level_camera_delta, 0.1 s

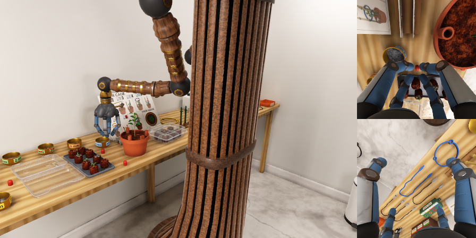R 461 445 1988, 0 100 1, -68 -1 73, 195, tips 0 -110 179, 109 0 179, 0 109 179, -109 0 179. L -387 590 1425, 0 100 0, 100 0 7, 29, tips 0 24 179, 23 0 179, 0 -25 179, -24 0 179. Base. Camera 702, 1 33 94, 100 -3 0

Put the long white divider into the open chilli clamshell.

R500500500m500500500 L526498546500499500501t500500500i500500500m500500500r500500500 B500500500
